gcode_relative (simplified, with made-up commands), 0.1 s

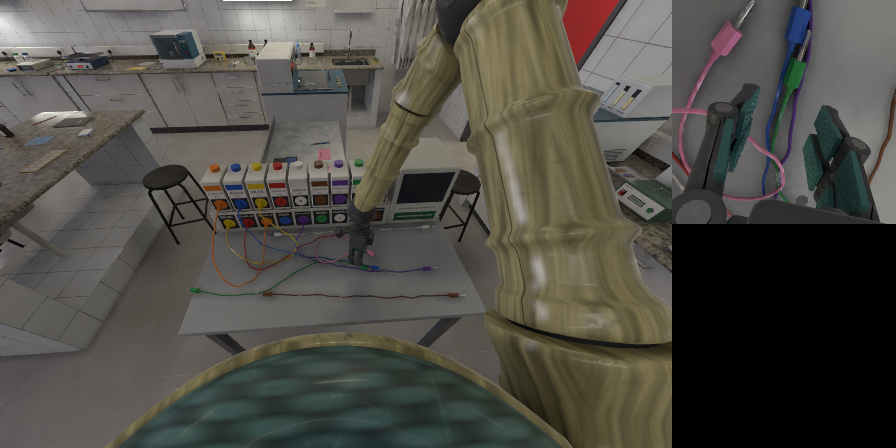R 605 -120 76, -1 -2 -100, -92 39 0, 52. Camera 129 -6 777, 67 -5 -74, -7 -100 0

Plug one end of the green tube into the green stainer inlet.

G91 G1 X-1.4 Y-0.8 Z-7.6 A0.5 B-0.3 C0.0 S43.9
